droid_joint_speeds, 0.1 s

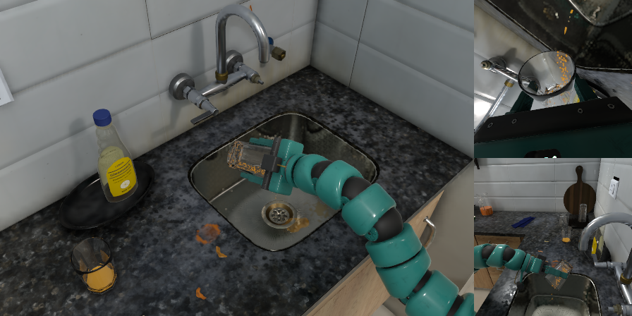R joints 43 7 -9 27 -13 -21 -56, 654 -607 92, 69 -60 -41, 20 70 -68, 69. Torso joints 675. Camera 638 101 806, 5 -70 -71, -100 -7 0

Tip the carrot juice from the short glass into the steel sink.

[0.11, -0.03, -0.15, -0.02, -0.12, 0.12, 0.26, 0.46, 0.000]
